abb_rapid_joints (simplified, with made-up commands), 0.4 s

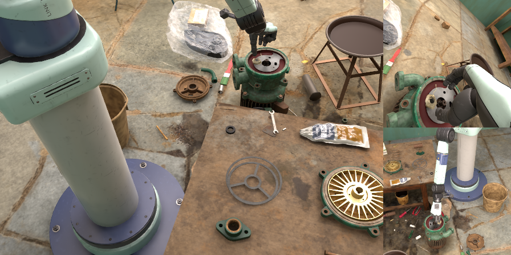R joints -1 105 9 43 -63 -7 36, 696 101 361, 3 -3 -100, 92 40 2, 47, tips 15 16 124, 23 78 125, 6 78 125, -10 40 66, -22 39 60. Camera -54 -648 1187, 32 55 -77, 82 -57 -6
MoveAbsJ [-0.8,104.6,9.0,43.2,-62.7,-7.1,36.2], v10, fine, tool0;
g_MoveTo 47.4;
Set_thumb [15.2,15.5,124.2];
Set_index [23.4,77.8,125.2];
Set_middle [6.4,78.0,125.2];
Set_ring [-9.8,39.9,65.9];
Set_little [-21.6,39.0,59.5];

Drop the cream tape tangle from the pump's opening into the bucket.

MoveAbsJ [-2.3,110.5,6.0,35.0,-84.5,-9.3,59.3], v100, fine, tool0;
g_MoveTo 47.7;
Set_thumb [15.3,15.3,124.2];
Set_index [23.4,78.0,125.2];
Set_middle [6.4,77.9,125.2];
Set_ring [-9.9,40.0,65.9];
Set_little [-21.4,39.0,59.8];
